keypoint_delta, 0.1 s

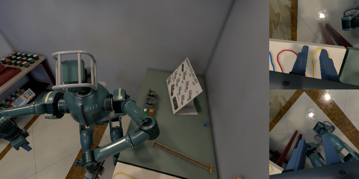R -589 737 345, 0 100 0, -70 -1 72, 31. L -216 871 247, 0 100 0, 35 0 94, 24. Base. Camera 1011, -2 69 72, 100 2 0

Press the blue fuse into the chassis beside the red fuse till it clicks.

R500500500 L526501512504500520501500477 B500500500
